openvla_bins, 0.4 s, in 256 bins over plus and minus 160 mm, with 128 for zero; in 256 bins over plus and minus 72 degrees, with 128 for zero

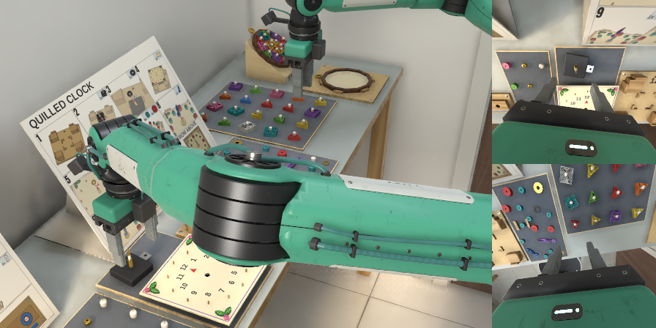R 127 -174 1374, 3 83 55, 43 -51 75, 50. L -188 139 1043, 3 83 56, 57 -47 67, 68. Base. Camera 768, -3 -83 -55

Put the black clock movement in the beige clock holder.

128 128 128 128 128 128 116 127 131 131 128 128 128 158 128 128 128
